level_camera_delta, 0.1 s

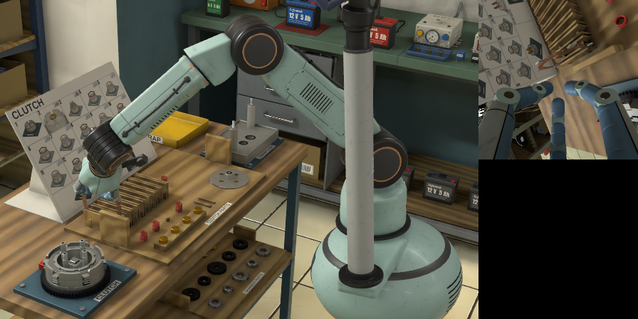R -293 882 1559, -22 73 64, -13 63 -76, 17, tips 0 -16 146, 14 9 147, -14 8 146. Base. Camera 1049, 1 46 89, 100 -3 0

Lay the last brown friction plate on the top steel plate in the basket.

R498493527484509498501t500500500i500500500m500500500 B500500500
